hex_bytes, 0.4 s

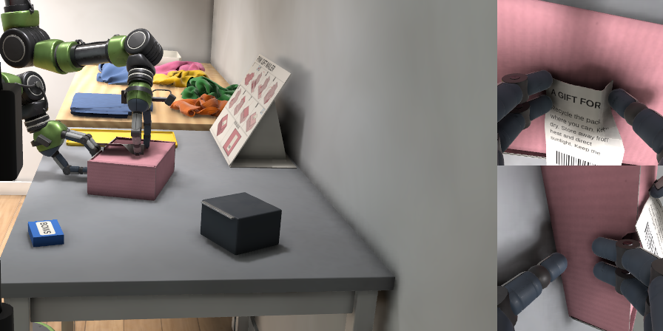R -348 461 1520, 88 47 -8, 47 -88 -4, 21, tips 0 -20 146, 12 18 146, -12 18 147. L -233 409 1523, 3 100 0, 1 0 -100, 46, tips 0 33 145, 12 -31 146, -12 -31 147. Base. Camera 1284, 2 28 96, 100 -7 0

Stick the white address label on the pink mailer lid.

800800800800800800D6280080080080080080080080080087D80F7FD8037FA7E19F3800800800800800800800800800800800800
